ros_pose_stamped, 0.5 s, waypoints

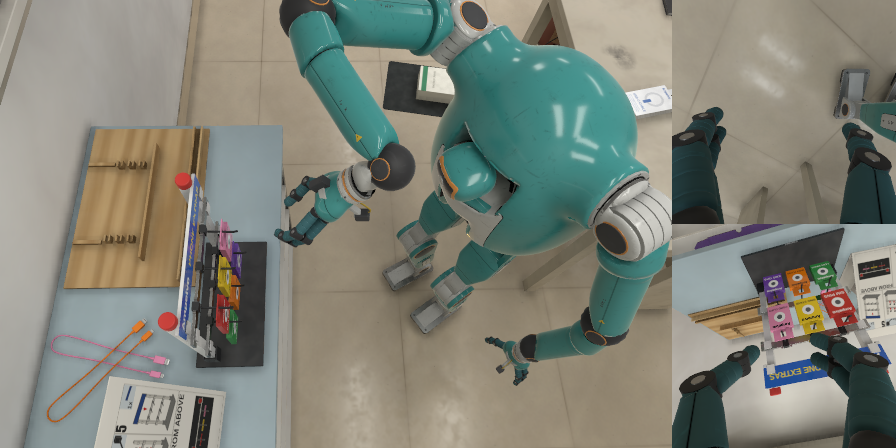R 495 -96 1118, 62 -34 -71, 59 79 14, 55, tips 0 -36 145, 12 37 147, -12 37 145. L 31 364 351, 0 0 -100, 2 -100 0, 126, tips 0 75 145, 12 -74 147, -12 -74 147. Base. Camera 629 243 1916, -23 -33 -92, -85 53 3
right_pose: {position: {x: 0.4953, y: -0.0963, z: 1.1176}, orientation: {x: 0.316, y: 0.868, z: -0.057, w: 0.378}}
right_gripper: {position: 0.0554}
right_thumb: {thumb_x: 0.0000, thumb_y: -0.0357, thumb_z: 0.1453}
right_index: {index_x: 0.0115, index_y: 0.0365, index_z: 0.1470}
right_middle: {middle_x: -0.0115, middle_y: 0.0372, middle_z: 0.1448}
left_pose: {position: {x: 0.0306, y: 0.3644, z: 0.3515}, orientation: {x: 1.000, y: 0.012, z: 0.002, w: 0.001}}
left_gripper: {position: 0.1261}
left_thumb: {thumb_x: 0.0000, thumb_y: 0.0751, thumb_z: 0.1455}
left_index: {index_x: 0.0115, index_y: -0.0740, index_z: 0.1466}
left_middle: {middle_x: -0.0115, middle_y: -0.0740, middle_z: 0.1466}
base: {forward: 0.0000, left: 0.0000, turn_left: 0.000}

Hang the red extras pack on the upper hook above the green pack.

finished: true
